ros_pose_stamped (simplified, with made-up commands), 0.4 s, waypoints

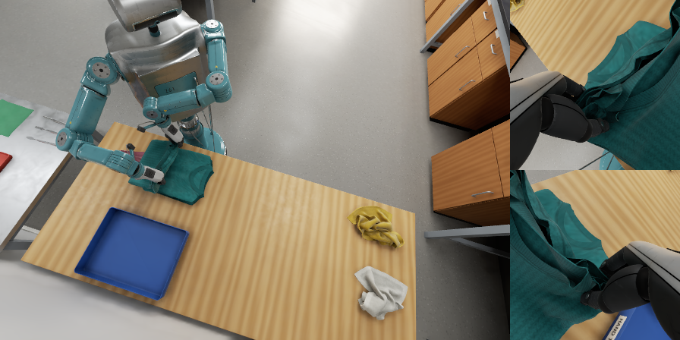R 442 -294 982, -22 -26 -94, 60 72 -34, 4, tips 17 42 125, 21 61 126, 4 62 125. L 304 -141 982, -28 -19 -94, -78 -53 34, 5, tips 19 -45 124, 21 -72 124, 5 -58 130. Base. Camera 898 -113 1887, -27 25 -93, 52 85 7
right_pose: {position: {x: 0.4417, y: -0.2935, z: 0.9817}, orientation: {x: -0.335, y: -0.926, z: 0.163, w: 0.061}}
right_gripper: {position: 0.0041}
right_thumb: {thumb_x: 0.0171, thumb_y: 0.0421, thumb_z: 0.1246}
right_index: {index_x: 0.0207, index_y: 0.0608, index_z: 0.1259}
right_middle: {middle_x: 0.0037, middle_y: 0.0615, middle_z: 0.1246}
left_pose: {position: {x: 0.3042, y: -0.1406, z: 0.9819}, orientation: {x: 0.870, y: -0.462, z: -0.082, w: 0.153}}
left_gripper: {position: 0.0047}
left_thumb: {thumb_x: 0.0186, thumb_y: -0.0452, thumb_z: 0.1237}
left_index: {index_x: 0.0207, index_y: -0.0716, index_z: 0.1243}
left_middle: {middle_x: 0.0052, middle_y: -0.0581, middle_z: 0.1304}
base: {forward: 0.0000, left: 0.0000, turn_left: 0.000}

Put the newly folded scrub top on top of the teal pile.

right_pose: {position: {x: 0.5137, y: -0.2252, z: 0.9097}, orientation: {x: -0.325, y: -0.892, z: 0.296, w: 0.105}}
right_gripper: {position: 0.0004}
right_thumb: {thumb_x: 0.0167, thumb_y: 0.0595, thumb_z: 0.1172}
right_index: {index_x: 0.0204, index_y: 0.0478, index_z: 0.1216}
right_middle: {middle_x: 0.0039, middle_y: 0.0573, middle_z: 0.1229}
left_pose: {position: {x: 0.3765, y: -0.0729, z: 0.9099}, orientation: {x: 0.836, y: -0.446, z: -0.149, w: 0.281}}
left_gripper: {position: 0.0000}
left_thumb: {thumb_x: 0.0173, thumb_y: -0.0596, thumb_z: 0.1171}
left_index: {index_x: 0.0207, index_y: -0.0697, index_z: 0.1245}
left_middle: {middle_x: 0.0051, middle_y: -0.0403, middle_z: 0.1219}
base: {forward: 0.0001, left: 0.0002, turn_left: 0.000}
